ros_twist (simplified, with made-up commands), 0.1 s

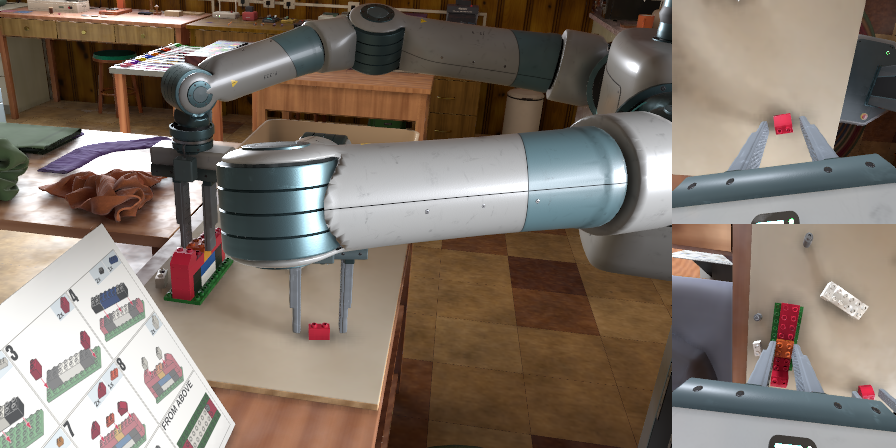R 732 47 89, 0 -1 -100, -100 -6 0, 31. L 487 145 34, 0 0 -100, -95 -31 0, 58. Base. Camera 254 974 580, 23 -89 -41, -96 -26 3

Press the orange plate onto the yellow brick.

right_twist: {linear: {x: 0.004, y: 0.001, z: 0.016}, angular: {x: 0.00, y: 0.00, z: 0.00}}
right_gripper: {position: 0.021}
left_twist: {linear: {x: 0.003, y: 0.000, z: -0.002}, angular: {x: 0.00, y: 0.00, z: 0.00}}
left_gripper: {position: 0.058}
cmd_vel: {linear: {x: 0.000, y: 0.000}, angular: {z: 0.00}}
